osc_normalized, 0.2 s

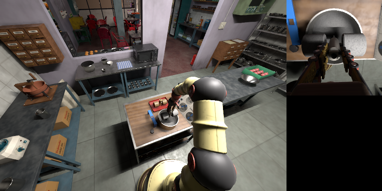R 601 -100 226, 0 -1 -100, 33 -94 0, 32. Base. Camera 61 188 1026, 69 -2 -72, -3 -100 0

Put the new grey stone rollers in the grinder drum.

[0.004, 0.003, -0.137, 0.000, 0.000, 0.000, 1.00, 0.000, 0.000, 0.000]
